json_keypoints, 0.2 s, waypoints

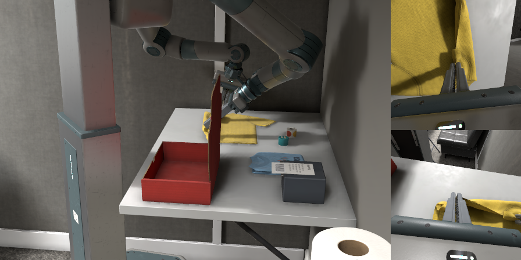R 339 33 52, -59 46 -66, 62 79 0, 4. L 481 166 32, -17 22 -96, -76 60 27, 4. Base. Camera -585 -1430 634, 48 81 -33, 86 -51 0
{"right": {"points": [410.5, -22.5, 131.1, 331.9, 23.3, 51.8, 346.7, 42.2, 51.7]}, "left": {"points": [500.7, 139.2, 147.1, 471.6, 173.1, 35.0, 489.9, 158.7, 28.5]}, "base": [0.0, 0.0, 0.000]}

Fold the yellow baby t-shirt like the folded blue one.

{"right": {"points": [405.2, -22.2, 125.8, 316.7, 30.0, 62.4, 332.9, 50.7, 62.3]}, "left": {"points": [500.3, 139.2, 147.1, 470.9, 173.8, 35.2, 490.9, 157.9, 28.2]}, "base": [0.9, 0.3, 0.001]}
